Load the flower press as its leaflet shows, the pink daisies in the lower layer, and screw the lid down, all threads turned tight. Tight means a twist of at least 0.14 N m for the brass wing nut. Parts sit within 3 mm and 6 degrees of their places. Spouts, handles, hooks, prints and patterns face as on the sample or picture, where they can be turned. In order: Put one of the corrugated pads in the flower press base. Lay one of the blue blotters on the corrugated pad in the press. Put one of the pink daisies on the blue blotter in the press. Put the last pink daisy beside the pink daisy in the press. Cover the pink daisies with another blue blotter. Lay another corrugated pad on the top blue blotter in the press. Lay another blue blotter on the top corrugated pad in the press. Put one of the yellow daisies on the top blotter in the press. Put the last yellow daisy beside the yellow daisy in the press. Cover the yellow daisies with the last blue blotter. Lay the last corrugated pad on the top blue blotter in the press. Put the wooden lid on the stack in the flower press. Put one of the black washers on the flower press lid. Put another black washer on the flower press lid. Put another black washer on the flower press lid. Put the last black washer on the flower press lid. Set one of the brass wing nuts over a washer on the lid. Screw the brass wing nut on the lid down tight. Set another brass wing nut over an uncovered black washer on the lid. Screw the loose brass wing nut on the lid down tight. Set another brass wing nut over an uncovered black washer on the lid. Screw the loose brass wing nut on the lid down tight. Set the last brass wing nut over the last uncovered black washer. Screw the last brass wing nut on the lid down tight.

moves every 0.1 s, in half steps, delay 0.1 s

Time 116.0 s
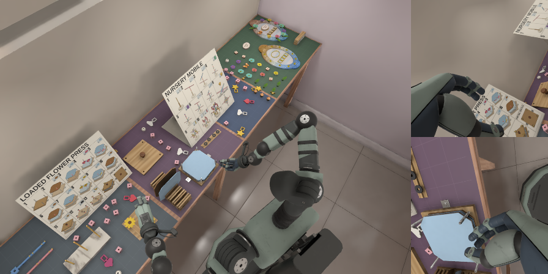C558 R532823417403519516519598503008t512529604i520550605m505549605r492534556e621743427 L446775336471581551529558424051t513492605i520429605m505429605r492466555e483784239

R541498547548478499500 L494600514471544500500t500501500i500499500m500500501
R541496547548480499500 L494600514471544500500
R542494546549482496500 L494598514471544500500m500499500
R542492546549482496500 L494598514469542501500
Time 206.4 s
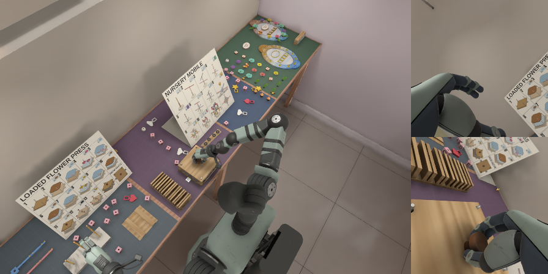C558 R502832421490599502401490512018t513524604i520556605m505553605r491536547e590749428 L410756295444571541559570459063t512499605i520423605m505423606r492466555e463777214

Rt500484500i500506500r501498506
Rt500487500
R504502499t500490501r500499503
hold
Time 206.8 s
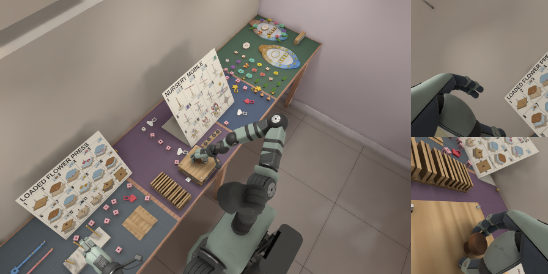C558 R501832421490599502401490512041t513511603i520565605m505565605r492534553e590749428 L410756294444571541559570459063t512499605i520423605m505423606r492466555e463777214

hold
R504498499t500497501
R506488498t500499500
R504468499t500501500e517496493
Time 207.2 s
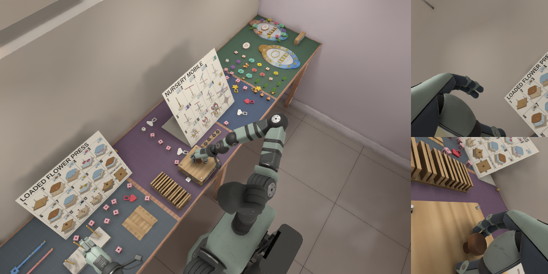C558 R502832421491600502401490512047t512506605i520565605m505565605r492533555e590749428 L410756295444571541559570459063t512499605i520423605m505423606r492466555e463777214

R502448499t500506500
R502446499t500507500
R501456498
R501476498
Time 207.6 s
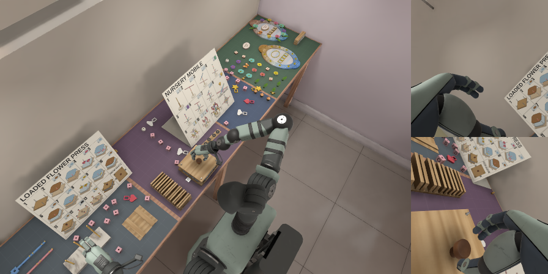C558 R502822421490599502401490512041t513512605i520565605m505565605r492533555e593746426 L411756294444571541559570459063t512499605i520423605m505423606r492466555e463777214

R502490499
R502498501
hold
hold
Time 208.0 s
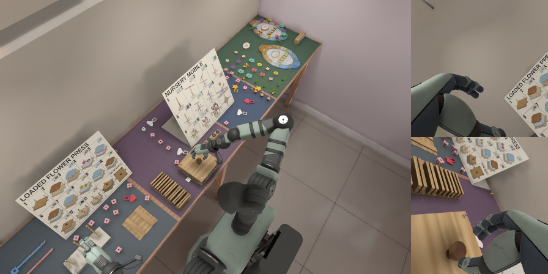C558 R502820421490600502401490512039t513513605i520565605m505565605r492533555e594745425 L410756295444571541559570459063t512499605i520423605m505423606r492466555e463777214

Rt500499500i499501501m500499500
Rt500495501i498507502m500491496
Rt500486501i496515501m499478483
Rt500480499i495519499m500474467
Rt500482498i495516497m500484468
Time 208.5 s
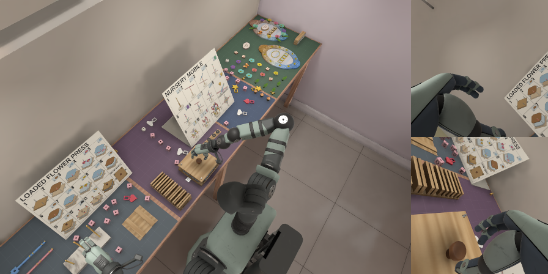C558 R502820421490600502401490512046t513504606i517577607m504548594r492533555e594745425 L410756295444571541559570459063t512499605i520423605m505423606r492466555e463777214

Rm501493478
Ri498503499m500499490
Rm500499494
hold
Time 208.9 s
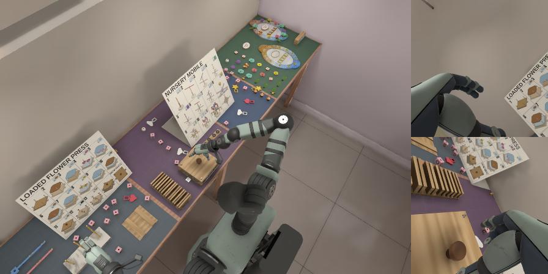C558 R502820421490600502401490512060t513490603i513589604m505537565r492533555e594745425 L411756295444571541559570459063t512499605i520423605m505423606r492466555e463777214

R505504517t500508501i500497501
R513514551499500498500t500511497i500494501
R520528575498500494500t500513492i500491498
R524538589498498494500t500511488i500490493
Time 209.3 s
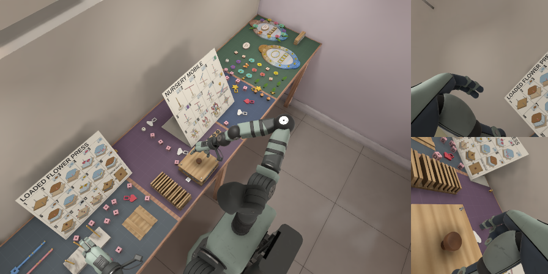C558 R503822428491600502401491512048t513499603i513583605m505536563r492533555e595747425 L410756294444571541559570460063t512499605i520423605m505423606r492466555e463777214

R522544589498498494500t500511490i499490489
R521548588t501511494i500491489
R520554582501500496500t501509497i501491493
R518560578500500494500t500501499i501491497
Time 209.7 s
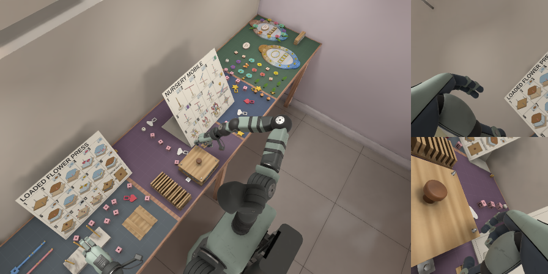C558 R508832446495600501401495511027t513513591i513569593m505536563r492533555e594751427 L410756295444571541559570459063t512499605i520423605m505423606r492466555e463777214

R515554565498500494500t500502499i500497499
R510540543t500502500i500497500
R507522523t500503499i501496499m500500499
R504508507502500499500t500498500i500499500m501500500
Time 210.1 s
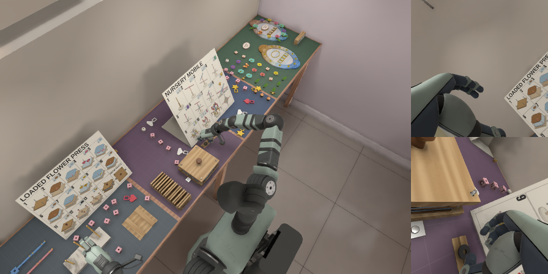C558 R511843459499600500401499511021t514516590i514563591m505536562r492533555e586753430 L410756295444572541559570459063t512499605i520423605m505423606r492466555e463777214

Rt500501500i500499500
Rt500504500i500495499m500500499r500500499
Rt500499500i500500501m499500500r500500501
Rt500499500i500501500
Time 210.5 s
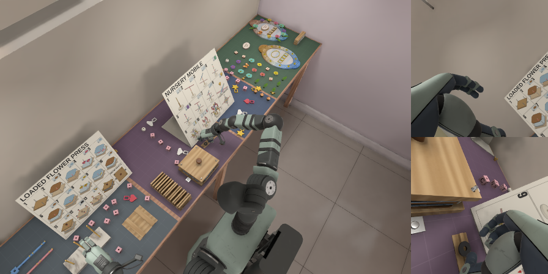C558 R511843459499600500401499511017t514518590i514559591m505537562r492533555e585753431 L411756295444571541559570459063t512499605i520423605m505423606r492466555e463777214

Rt500499500m500500501
Ri500501500
hold
R499498498
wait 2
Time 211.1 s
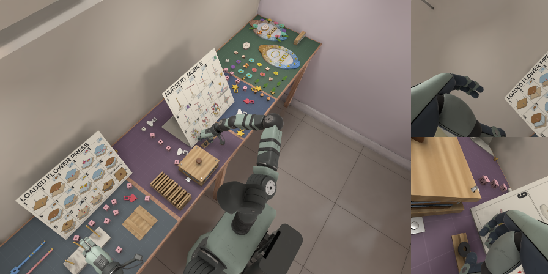C558 R510843459499600500401499511019t513517590i514561591m505536563r492533556e585753431 L411756295444571541559570459063t512499605i520423605m505423606r492466555e463777214

R504508499
R506518498
R506524498498500501500
R504524499
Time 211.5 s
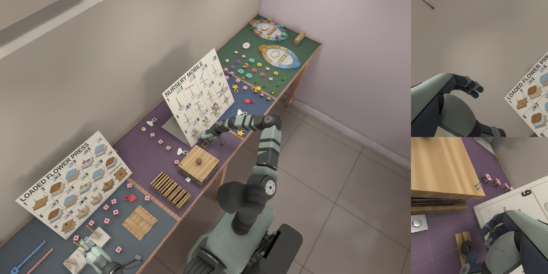C558 R511846459499600500401499511019t513517590i514561591m505536563r492533556e585754431 L411756295444571541559570459063t512499605i520423605m505423606r492466555e463777214

R502518499
R502510499
hold
R501500498
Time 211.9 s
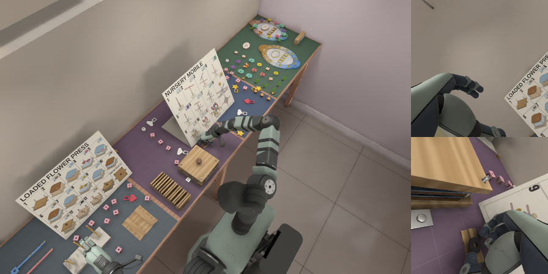C558 R511849459499600500401499511019t513517590i514561591m505536563r492533556e583756432 L411756295444571541559570459063t512499605i520423605m505423606r492466555e463777214

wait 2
Rt500501500i500498500
Rt501505500i501495500
Rt501508500
Rt501506500i501495500
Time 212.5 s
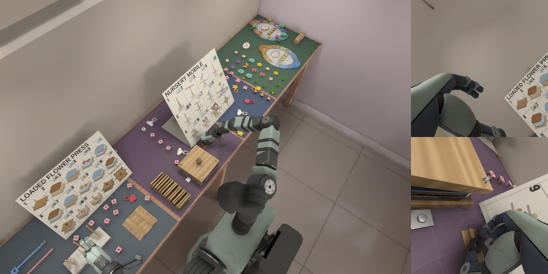C558 R511849459499600500401499511015t514520590i514558591m505536563r492533556e583756432 L411756295444571541559570459063t512499605i520423605m505423606r492466555e463777214

Rt500501500i500495500
Rt500500501i500495500
Rt500497500i500499500
R502500499t500500499i500498499m500500498r500501498
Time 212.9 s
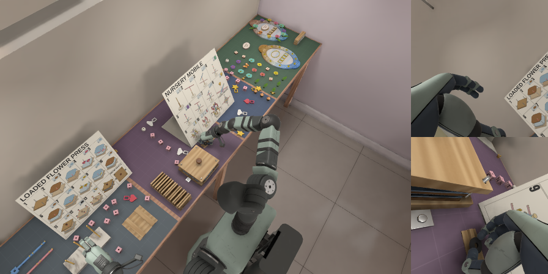C558 R511849459499600500401499511009t514523591i515553592m505536563r492533556e583756432 L411756295444571541559570459063t512499605i520423605m505423606r492466555e463777214

Rt500501498i500498498m500500497r500500497
R502494499t501505498i501495498
R502486499t500504499i500496499m500500497r500500498
R501478498r500500498
